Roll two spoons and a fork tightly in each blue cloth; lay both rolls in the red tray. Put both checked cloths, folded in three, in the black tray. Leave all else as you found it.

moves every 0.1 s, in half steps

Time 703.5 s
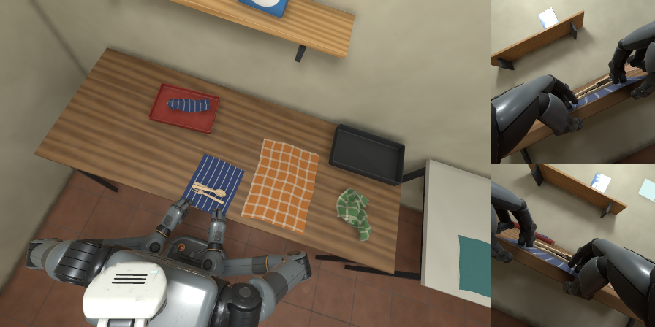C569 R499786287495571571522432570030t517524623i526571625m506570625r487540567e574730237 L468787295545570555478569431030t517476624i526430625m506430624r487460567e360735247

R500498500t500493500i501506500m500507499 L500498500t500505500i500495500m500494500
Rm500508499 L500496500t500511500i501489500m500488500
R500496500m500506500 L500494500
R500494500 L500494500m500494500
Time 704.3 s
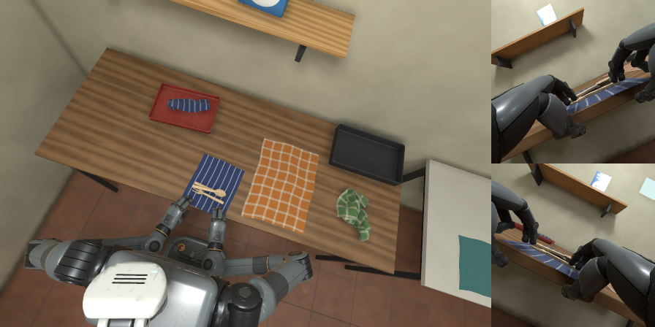C569 R499785287495572570522433571043t517517623i526577625m506577624r487540567e575729236 L468786296544573553477566428051t516487624i527419625m506419625r487460567e359734247

R500498504492500503500 L501500506489500502500
R500498504492500503500 L501500506489500502500
R502500503492500503500 L501498506490500504500
R502500503492500503500 L501498506490500504500
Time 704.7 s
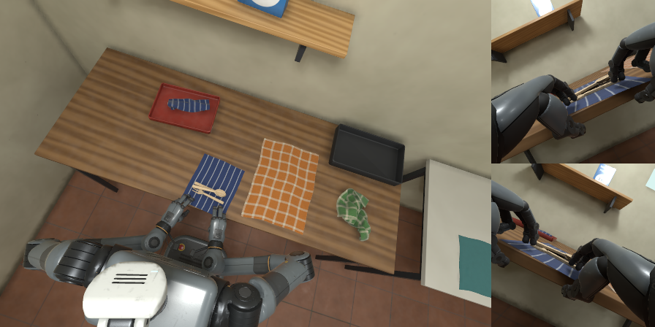C569 R499785288494576565524438574043t517517623i526577625m506577624r487540567e576727236 L469786297542578547476560423051t516487624i527419625m506419625r487460567e359734247

R500500504492500503500 L500500507490500504500
R500500504492500503500 L501500506490500504500
R500500504492500503500 L501500506490500504500
R502500503492500503500 L501500506490500504500
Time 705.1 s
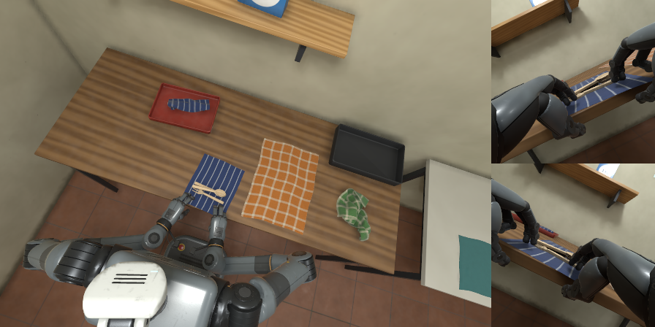C569 R499785289492579561525443578043t517517623i526577625m506577624r487540567e578725236 L469786298540582541474553419051t516487624i527419625m506419625r487460567e359734247

R502500503492500503500 L501498506490500504500
R502500503492500503500 L501498506489500502500
L500500504492500503500
hold
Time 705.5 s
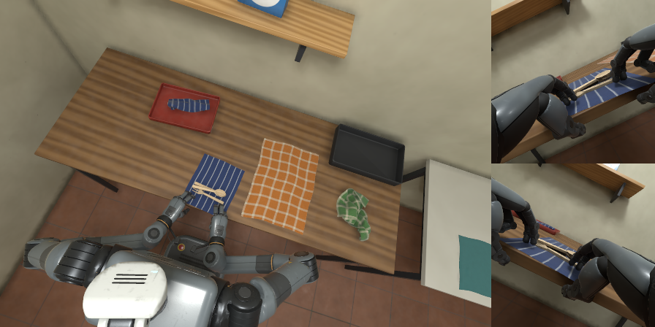C569 R499785289491582557526447581043t517517623i526577625m506577624r487540567e579724236 L469786299538585535473547416051t516487624i527419625m506419625r487460567e359734248

R500500500
hold
hold
R500502500 L500502500
R500506500 L500506500
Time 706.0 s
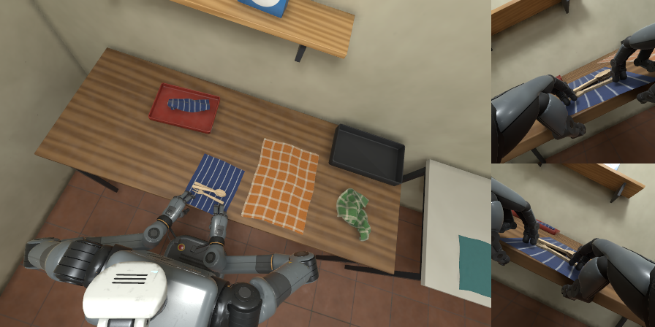C569 R499786289491582557526447581043t517517623i526577625m506577624r487540567e579724236 L469786299538586535473547416051t516487624i527419625m506419625r487460567e359734248

R500508500 L500508500
R500506500 L500506500
R499504498e498498508 L499506498
R499504498e499498506 L500506496
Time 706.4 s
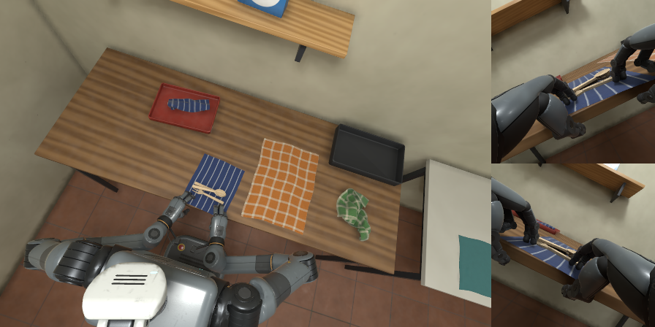C569 R499787289491582557526447580044t517517623i526577625m506578624r487540567e578724237 L469787299538585536473547416052t516487624i527419625m506418624r487460567e359734247

R498502497m500498500 L497504492
R499502494 L497504488m500502500
R497502492m500497500 L496504486m500504500
R496502490m500496500 L496502486
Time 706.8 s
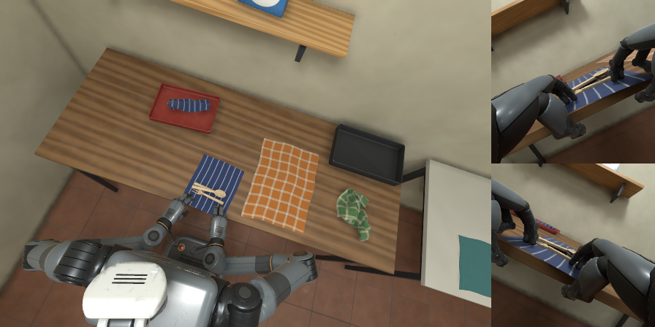C569 R499787288491582557526446580044t517517623i526577625m506579625r487540567e578725236 L468787297538585536473547416053t516487624i527419625m506416625r487460567e359733246

R496502490m500495500 L496502486m500506500
R499502491 L496502486m500506499
R499502491m500494499 L496504486m500506499
R498502489 L496504486m500506499
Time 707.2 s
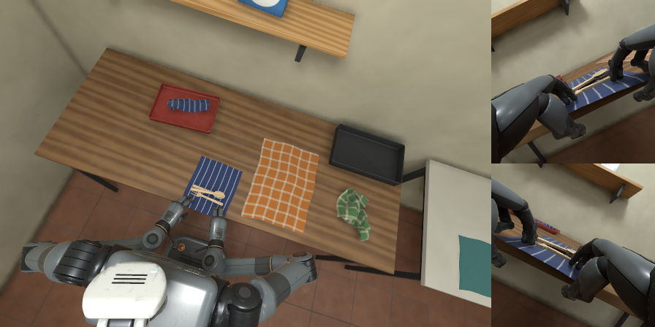C569 R499786286491582557526446580044t517517623i526577625m506579625r487540567e578725236 L468787294538585536473547416053t516487624i527419625m506417625r487460567e358733245

R496504490m500493499 L496504486m500506499
R497504492 L497504488m500507499
R499504494m500493499 L497504492
R500504496 L497504495
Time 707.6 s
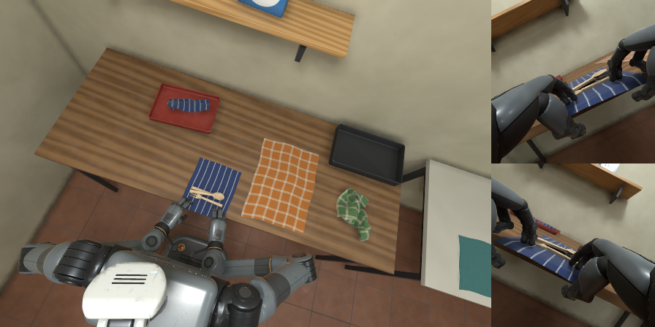C569 R498786285491581557526446580044t517517623i526577625m506579625r487540567e578726235 L467787292538585536473547416052t516487624i527419625m506418625r487460567e357732244

R500504496m500492498 L497504495
Lm500507499
Rm500491498
hold
hold
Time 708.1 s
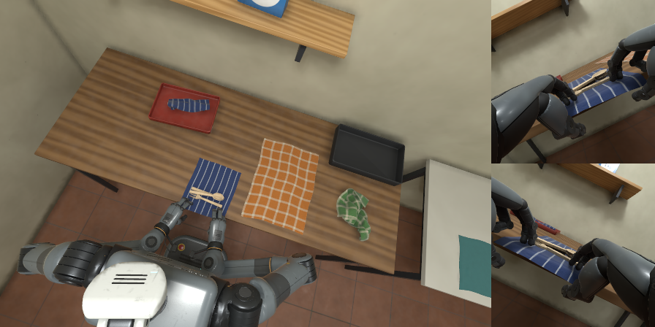C569 R498786285491581557526446580044t517517623i526577625m506578625r487540567e578726235 L467787292538585536473547416052t516487624i527419625m506419624r487460567e357732244

R500504500500500500500 L499504498502500499500
R500504500504500500500 L499504498505500497500
R499504498510500496500 L500504500510500496500
R501506497513500494500 L501504502514500496500
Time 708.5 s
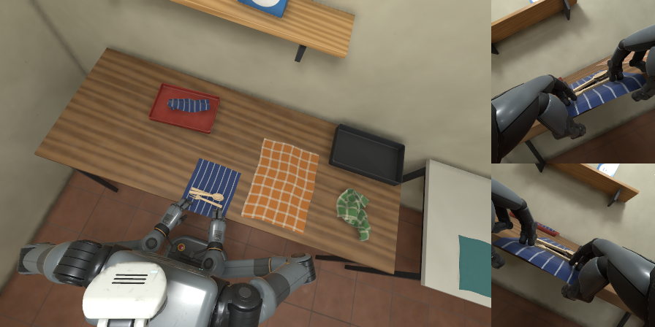C569 R498786285492579561525442578042t517517623i526577625m506575624r487540567e577727235 L467787292540583540474552418050t516487624i527419625m506422624r487460567e357732244

R500504500514500496500e490512506 L501504502516500495500m500503500
R501504502514500496500 L501502502516500495500m500501501
R501504502516500495500m500497499 L501500502516500495500m500499501
R500504500516500495500m500499500 L502500503516500495500m500497501
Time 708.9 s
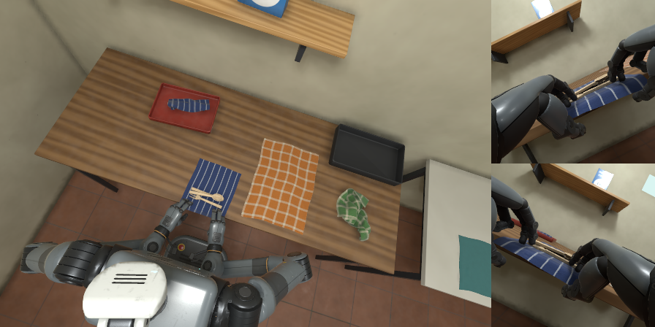C569 R498787285495572569522433571040t517517623i526577625m506571623r487540567e574730236 L467787293543576549476562425049t516487624i527419625m506424625r487460567e358734244

R500502504512500497500m500501500 L501500506513500494500m500496500
R502502511511500498500m500503501 L502500511511500495500m500496500
R503502512510500496500m500505501 L504502514510500496500
R503500512508500497500 L505502516510500496500
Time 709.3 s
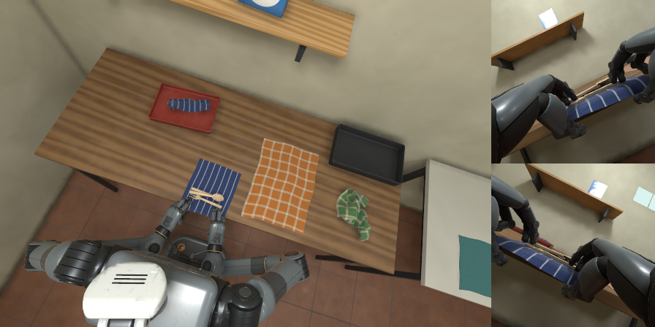C569 R498787287497566575520427565042t517517623i526577625m506574624r487540567e573732236 L468787295545570556478569431051t516487624i527419625m506420625r487460567e360735246

R505496511 L504498514508500497500
R504492510 L502494511506500499500
R501488506498500501500m500501500 L501490506503500501500
R499484503496500500500 L500486504498500501500
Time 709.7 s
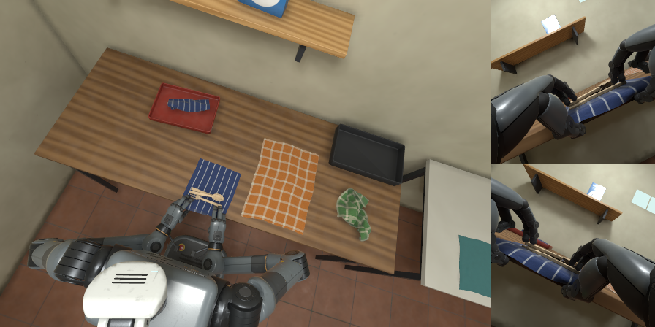C569 R499786289497565576520426564043t517517623i526577625m506576624r487540567e573731237 L469786298546567559479573434051t516487624i527419625m506419625r487460567e361736247

R501484502494500501500e507488507 L501484502496500500500
R501486502494500501500 L501484502496500500500
R500486504494500501500 L501484502497500502500
R500486504 L500486504497500502500
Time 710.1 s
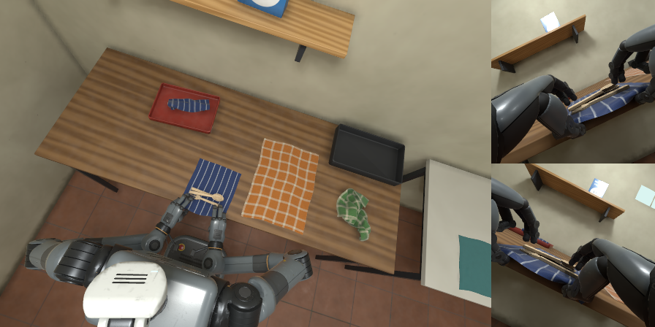C569 R499783289496568573521429567043t517517623i526577625m506577624r487540567e575728238 L469783298545569557478570432051t516487624i527419625m506419625r487460567e359735247

R500484504497500502500 L500486504496500500500
R501486506497500502500 L500486504
R503486505497500502500 L501484506498500501500
R503486505496500500500 L501486506497500502500
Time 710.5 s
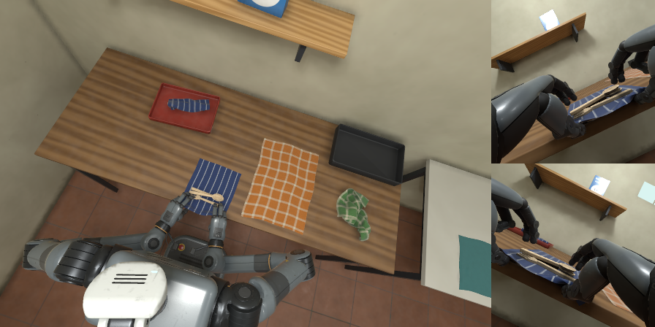C569 R500779290495570571522431569044t517517623i526577625m506577624r487540567e577726238 L469779299545570555478569431051t516487624i527419625m506419625r487460567e358734247

R501488506496500500500 L503488505
R500490504 L503490505498500501500
R502492503498500501500 L502492503
L499494503
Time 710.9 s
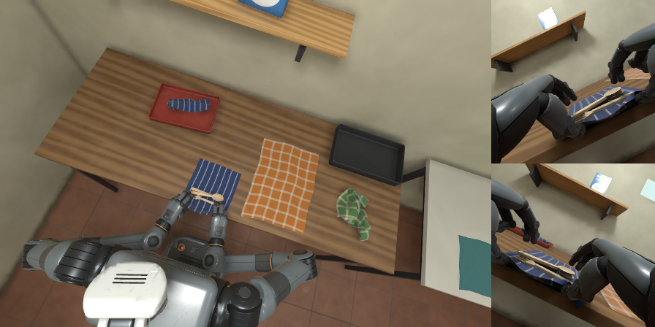C569 R500777291495572570522433571043t517517623i526577625m506577624r487540567e578724238 L470777300544572554477567430051t516487624i527419625m506419625r487460567e358733247

hold
hold
hold
R499500498498500501500t500503500i500497500m500497500 L499502498497500499500t500496500i500503500m500504500
R499502498t500505500i500495500m500495500 L501502497t500495500i500505500m500505500
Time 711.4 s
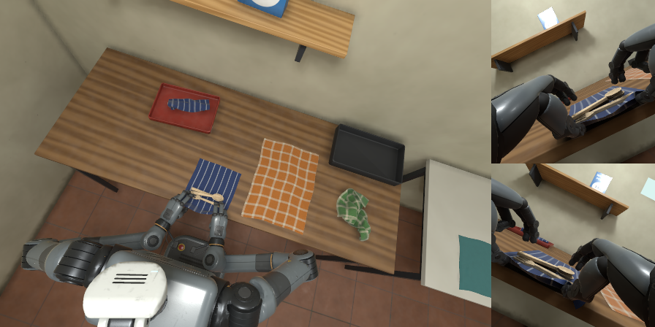C569 R500777291495572569522433571043t517517623i526576625m506576624r487540567e578724237 L469777300545572553477567429050t516487624i527420625m506420625r487460567e358733247

R499504498497500502500 L500502496498500501500t500495500m500505500
R498504497t500504500i500495500m500495500 L500504496498500501500t500495500i500505500m500505500
R498504497496500500500t500503500i500495500m500495500 L498504497498500501500t500496500i499505500m500505500
R498504497t500503500i500495500m500495500 L498504497498500501500t500496500i499505500m500505500
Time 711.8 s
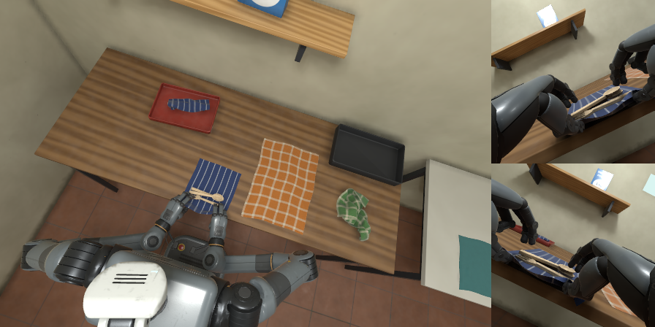C569 R500778291494574567523435573031t517522623i526570625m506570624r487540567e578724237 L469778299544573552477566428038t517481624i526426625m506427625r487460567e358733246

R501504497497500499500t500503500i500495500m500495500 L498504497498500501500t500495500i499505500m500505500
R500504496497500502500t500504500i500495500m500495500 L500504496496500500500t500495500i499506500m500505500
R500504496497500502500i500495500m500495500 L500504496t500495500i499506500m500505500
R500504496t500504500i500495500m500495500 Lt500495500i499506500m500506500
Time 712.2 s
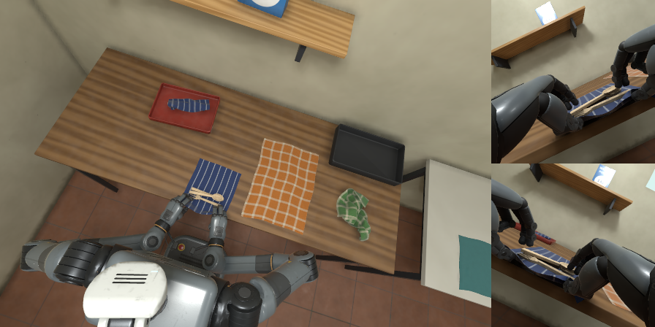C569 R499779290493575566524437574021t517526623i525564625m506564624r487540567e579724237 L469779299544574551477564427026t517475624i525433625m506433625r487460567e358733246

R498504497496500500500t500504500i500495500m500495500e499498506 L498504497498500501500t500495500i499506500m500506500
R498504497t500504500i500495500m500495500 L498504497t500495500i499506500m500506500
R499504498497500502500t500504500i500495500m500495500 L500504496498500501500t500494500i499506500m500506500
R500504496t500504500i500495500m500495500 L500504496498500501500t500494500i499506500m500506500
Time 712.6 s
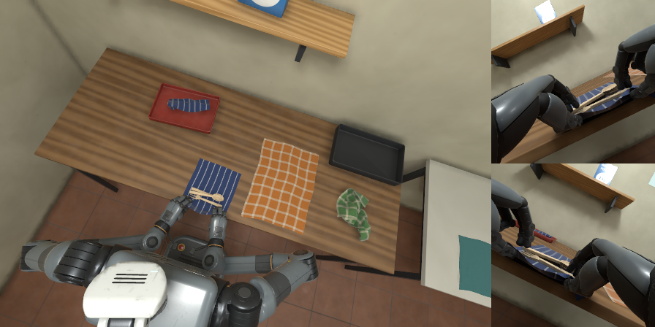C569 R499780289493577564524439576011t517530623i524558625m506558625r487540567e578724237 L469779298543575550476563426013t517470624i525440625m506440625r487460567e358733245

R500502496496500500500t500504500i499495500m500495500 L500502496498500501500t500494500i499506500m500506500
R500502496t500504500i499494500m500495500 L500502496498500501500t500494500i499507500m500506500
Rt500504500i499494500m500495500 L500504496t500494499i499507499m500506499
Rt500504500i499494499m500495500 L498504497t500494499i499507498m500506499
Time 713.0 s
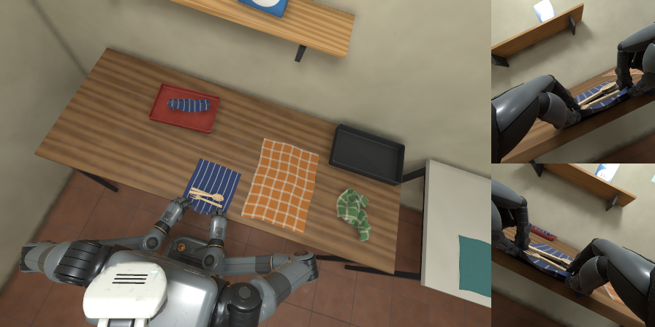C569 R499781288493578562524441577000t517535623i524552625m506552625r487540567e579724237 L468780297543576549476562425000t517463624i524448625m506447625r487460567e358733245

Rt500505500m500496500 L498502497t500494500m500506500
Rt500505500 Lm500504500
Rt500507500 Lt501495498m500502499
Rt501506499i500496499m500497499 L500500500t502488496i499508498m500506497r500500498
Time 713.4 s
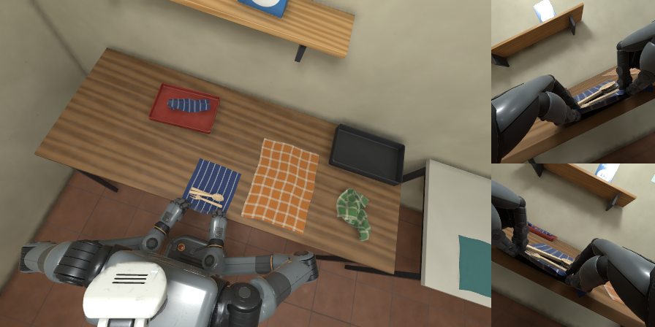C569 R499781288493578562524441577000t516536625i524550625m506549625r487540567e579724237 L468780296543576549476562425000t516462625i524448625m506450626r487460567e357733245

Rt502511496i499493497m500494497r500500498 Lt502483494i499510496m500508495r500500497
Rt502516494i499490496m500492495r500500497 Li499510496m500508496
Rt502517494m500492495 Lr500500497
Rr500500497 Lt502483494r500500497
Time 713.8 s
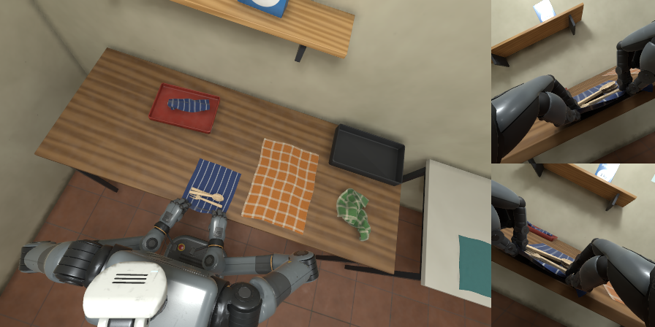C569 R499781288493578562524441577000t516537624i524549625m506548625r487540564e579724237 L468781296543576549476562425000t516461624i524449625m506451625r487459563e357733245

Rr500500497
Lr500500497
Rr500500497
Lr500500497
